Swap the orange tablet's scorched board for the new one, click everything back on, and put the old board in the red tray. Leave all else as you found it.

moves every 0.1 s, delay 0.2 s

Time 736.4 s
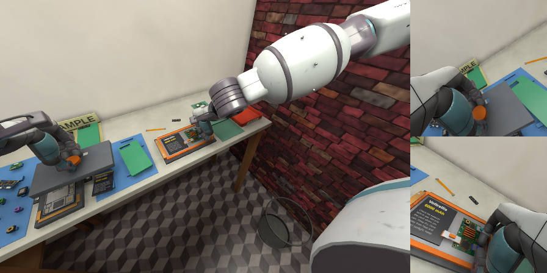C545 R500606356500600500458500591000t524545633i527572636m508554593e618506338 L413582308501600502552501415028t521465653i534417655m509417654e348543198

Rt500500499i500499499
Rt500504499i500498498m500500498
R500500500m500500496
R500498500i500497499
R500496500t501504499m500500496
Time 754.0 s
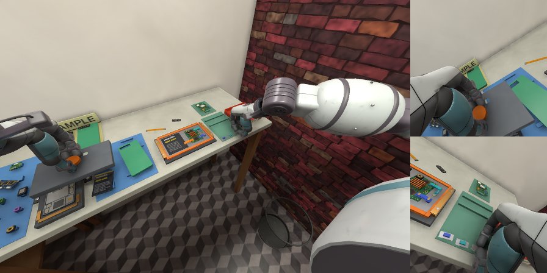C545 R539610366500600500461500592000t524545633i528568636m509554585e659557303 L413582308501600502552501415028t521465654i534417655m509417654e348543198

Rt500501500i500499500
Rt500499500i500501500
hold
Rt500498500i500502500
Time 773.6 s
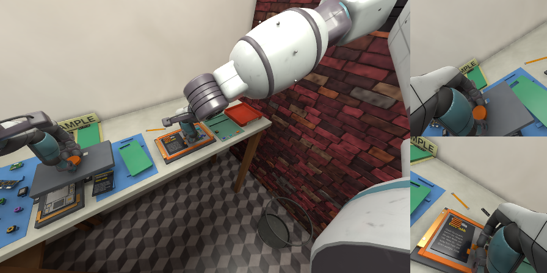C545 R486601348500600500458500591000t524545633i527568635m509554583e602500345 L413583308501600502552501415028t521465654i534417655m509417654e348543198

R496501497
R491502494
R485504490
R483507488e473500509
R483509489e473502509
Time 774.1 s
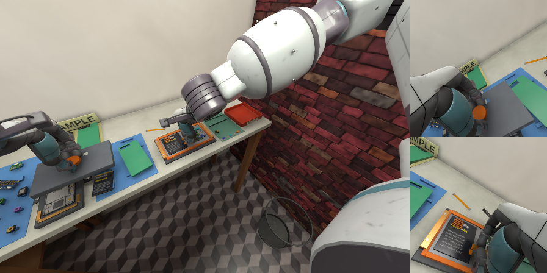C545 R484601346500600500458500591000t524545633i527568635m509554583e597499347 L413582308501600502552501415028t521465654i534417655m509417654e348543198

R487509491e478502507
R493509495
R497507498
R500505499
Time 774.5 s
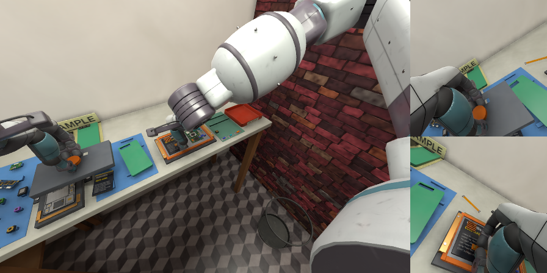C545 R477605342500600500458500591000t524545633i527568635m509554583e588499350 L413582308501600502552501415028t521465654i534417655m509417654e348543198

R500503500
R500502500
hold
hold
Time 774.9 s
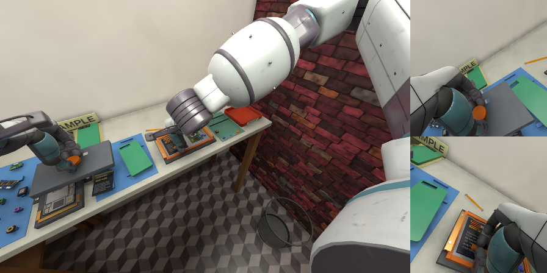C545 R477607342500600500458500591000t524545633i527568635m509554583e587500350 L413582308501600502552501415028t521465654i534417655m509417654e348543198

Rt500502499i500498499
Rt499500500i500499500
Rt500499500i500501500
hold
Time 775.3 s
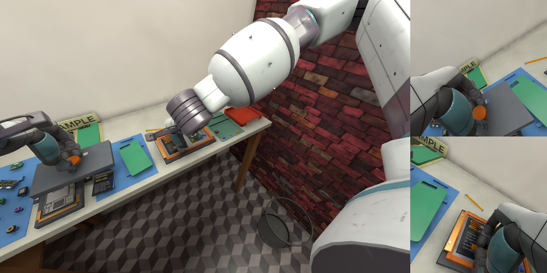C545 R477607342500600500458500591000t524545633i527568635m509554583e587500350 L413582308501600502552501415028t521465654i534417655m509417654e348543198

Rt501499500i500502500
Rt500498500
R500500500t500494500i499507501m500500501
Rt500494500i498509501m500500505
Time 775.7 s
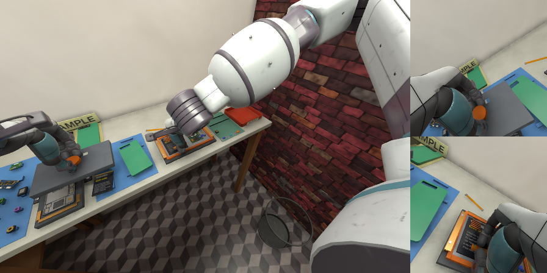C545 R477607342500600500458500591000t524544633i528569635m509554583e587500350 L413582308501600502552501415028t521465654i534417655m509417654e348543198

Rt500497500i498509501m500500507
Rt501501500i499507501m500500506
Rm500500504
Rm500500503
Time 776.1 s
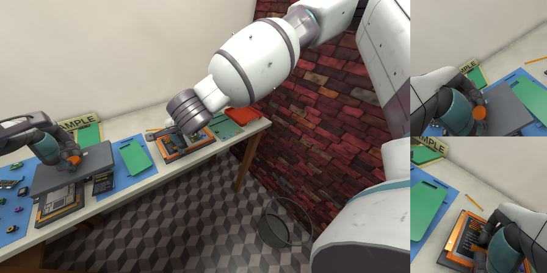C545 R477607341500600500458500591007t524539633i526578635m509554590e587500350 L413582308501600502552501415028t521465654i534417655m509417654e348543198

R500500501t500501500i500501501
R501498501499501502500i500500501
R505495503497501505500
R510491506495500507500i500497500
R518490510495499508500
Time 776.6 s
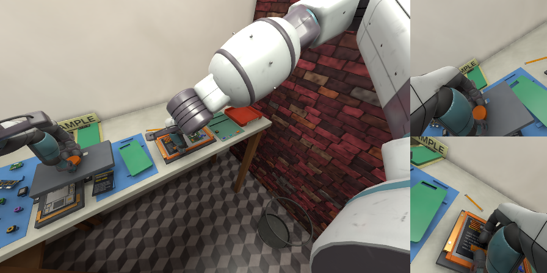C545 R477606342499600500459500591006t524540633i526579636m509554593e588500350 L413582308501600502552501415028t521465654i534417655m509417654e348543198

R526492516496500507500
R534496521497500505500
R538500524
R535505522
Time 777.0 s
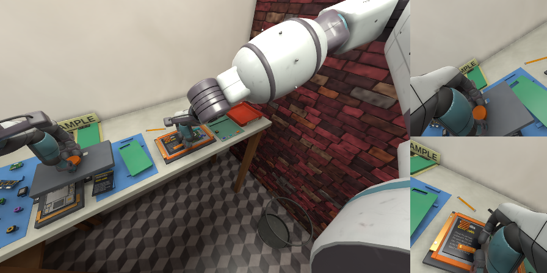C545 R486602347488599493459502591004t524541633i526577636m509554593e614508342 L413582308501600503552501415028t521465654i534417655m509417654e348543198

R527508517e532523484
R518509511e519518490
R509510505
R503508501
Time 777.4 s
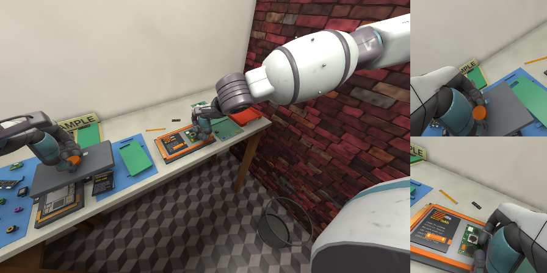C545 R499605355486599492458502591004t524541633i526577636m509554593e630517334 L413583308501600503552502415028t521465654i534417655m509417654e348543198

R500505500
R500504500
hold
Ri500500501
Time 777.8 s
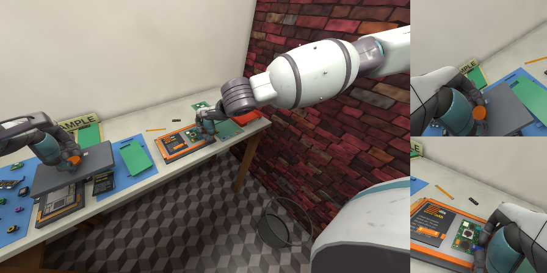C544 R500607356487599492458501591004t524541633i526576635m509554593e630518334 L413583308501600503552501415028t521465654i534417655m509417654e348543198

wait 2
Rt500502500i500498501
Rt500505500i500496501
hold
Rt500504500i501495500
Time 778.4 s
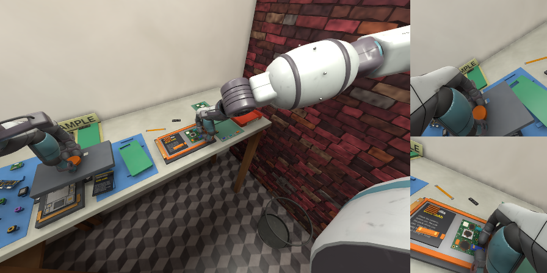C545 R500607357486599493458501591001t524543633i527574635m509554593e630518334 L413583308501600502552501415028t521465654i534417655m509417654e348543198

Rt500499500i501495500
hold
Rt500501499i500499500
Rt500504498i500498499m500500497
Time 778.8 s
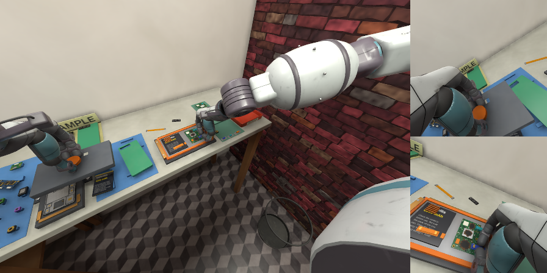C545 R500607356487599492458501591000t524544633i528569635m509554593e630518334 L413583308501600502552501415028t521465654i534417655m509417654e348543198

R500501499m500499496
R500500499
R500498500m500500496
R500495500m500500496
R500492500m500500496
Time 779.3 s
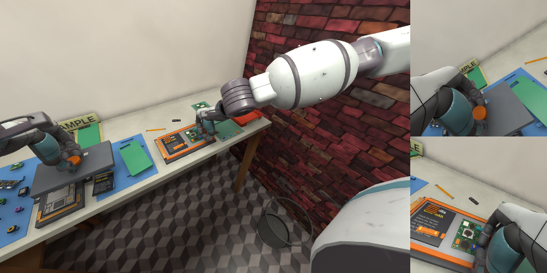C545 R500607356487599492458502591000t524545633i527569635m509553589e630518334 L413583308501600502552501415028t521465654i534417655m509417654e348543198

R499490500t500502500m500501497
R499488500t500502500m500501498
R500490499t500501500i500499499
R500491500
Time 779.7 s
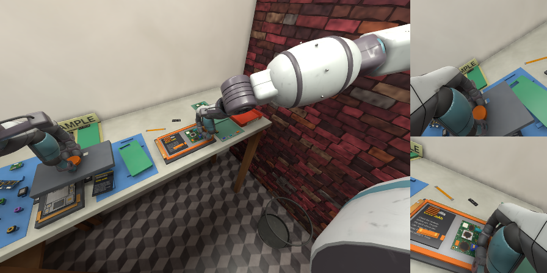C545 R500605356487599492458502591000t524546632i527569635m509554584e631517333 L413583308501600502552501415028t521465654i534417655m509417654e348543198

R500493501m500500501
R500496500
hold
hold
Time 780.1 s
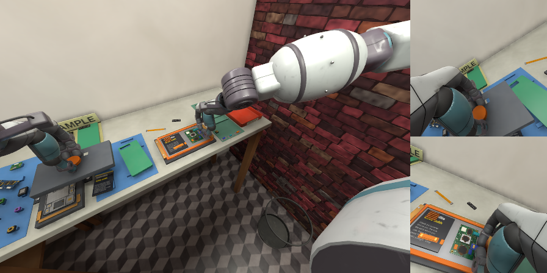C545 R500601356487599492458502591000t524547633i527569635m509554584e631516333 L413583308501600502552501415028t521465654i534417655m509417654e348543198

hold
R504500503501499499500
R509500506501499498500
R517499510502499497500
R523499514503498496500
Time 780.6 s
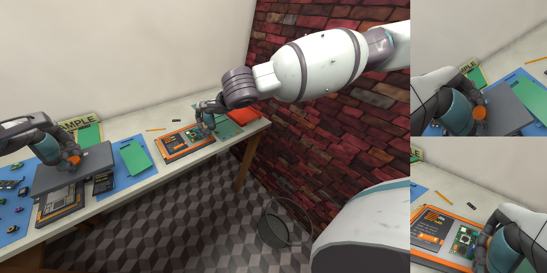C545 R501600357487599492458502591000t524547633i527570635m509554584e632516332 L413583308501600502552501415028t521465654i534417655m509417654e348543198

R529501519503497495500
R533504521504497494500
R531509520504498494500
R525513516503498495500
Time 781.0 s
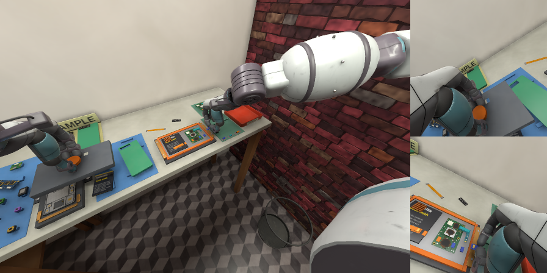C545 R510600363493600496455501589000t524547633i527570635m509554584e639521327 L413583308501600503552501415028t521465654i534417655m509417654e348543198

R517516511t500502499
R511517507i500498499m500500499
R506514504501500499500m500501498
R502510501i500499500m500500499
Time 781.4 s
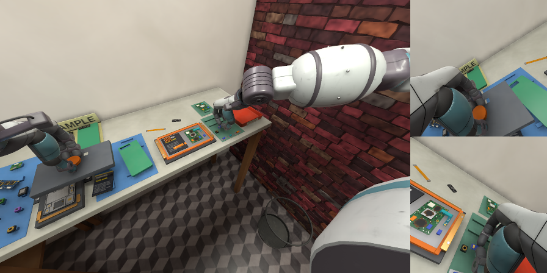C545 R522606370500600500453500588000t524547633i527570635m509554584e647530321 L413583308501600502552501415028t521465654i534417655m509417654e348543198

R500506500m500500501
R500504500
hold
hold
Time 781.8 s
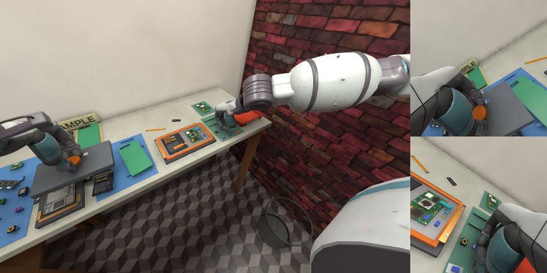C545 R523610371500600500453500588000t524547632i527570636m509555584e646530321 L413583308501600502552501415028t521465654i534417655m509417654e348543198

Rt500501500
Rt500499500i500499500
Ri500501500
hold
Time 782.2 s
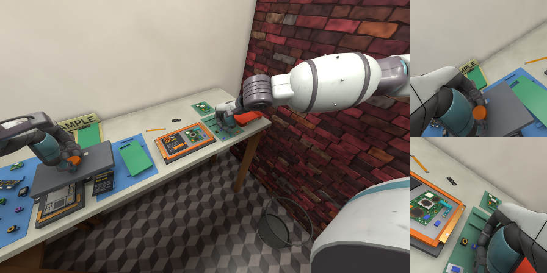C545 R523610371500600500453500588000t524547632i527570636m509555584e646530321 L413583308501600502552501415028t521465654i534417655m509417654e348543198

Rt500498500i500502500
R500500500t500498500i500503500
Rt500496500i499506500
Ri499506501
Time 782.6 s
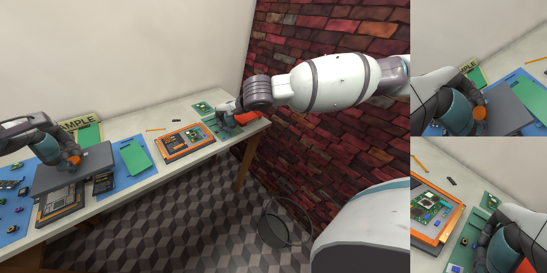C545 R523610371500600500453500588000t524546632i527570635m509555584e646530321 L413583308501600502552501415028t521465654i534417655m509417654e348543198

Ri499505501
hold
hold
hold
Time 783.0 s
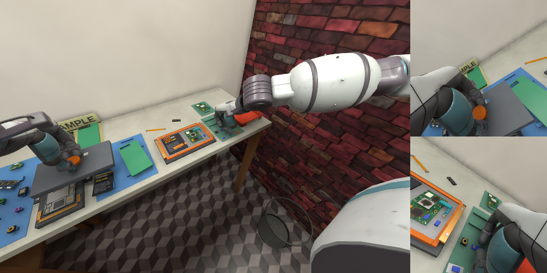C545 R523610371500600500453500588003t524542632i526577635m509555584e646530321 L413583308501600502552501415028t521465654i534417655m509417654e348543198

R500498500499500501500
R499495500
R497490500498500503500i500499500m500500502
R494484500497500505500t500499501m500500505
R487482499496501505500m500500506e499497502
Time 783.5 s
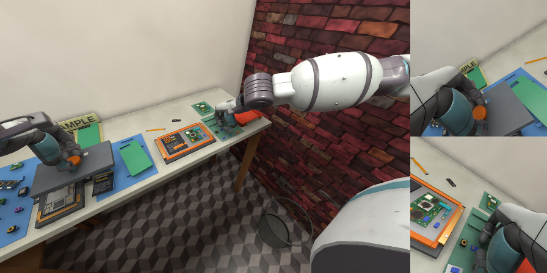C545 R523608371498600499453500588004t524542632i526577636m509555585e647530320 L413583308501600502552501415028t521465654i534417655m509417654e348543198

R478482497496503505500m500500505
R468488496497504504500m500500503
R460494495499504502500m500500502
R458501494500504501500i500499500
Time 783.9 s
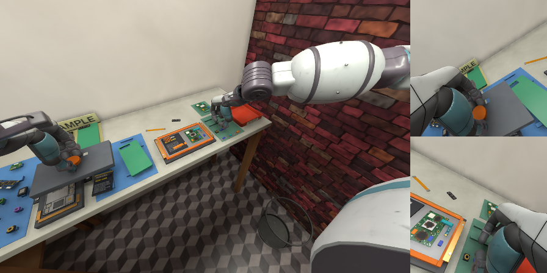C545 R513601369491599494456501590004t524541633i526576636m509554591e642524325 L413582308501600502552501415028t521465654i534417655m509417654e348543198

R461505494500504500500
R470509495500503500500
R479511497
R489511498500501501500
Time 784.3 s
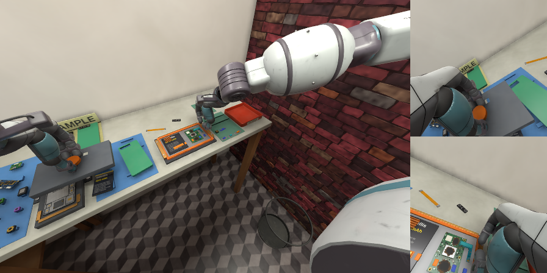C545 R497603367490599494461502592004t524541633i526576636m509554592e624511337 L413583308501600502552501415028t521465654i534417655m509417654e348543198

R496509499
R499507500
R500504500
R500502500
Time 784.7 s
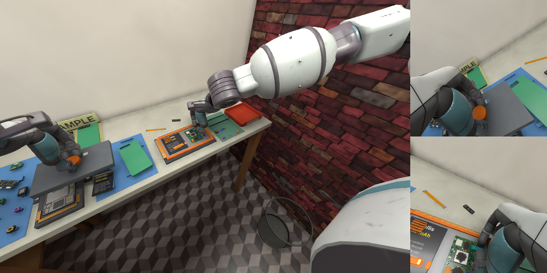C545 R494607367489599494462501592003t524541633i526576636m509554592e619511340 L413582308501600502552501415028t521465654i534417655m509417654e348543198

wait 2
Rt500503500i500497500
Rt501505500i501495500
hold
Rt500499500i500495500
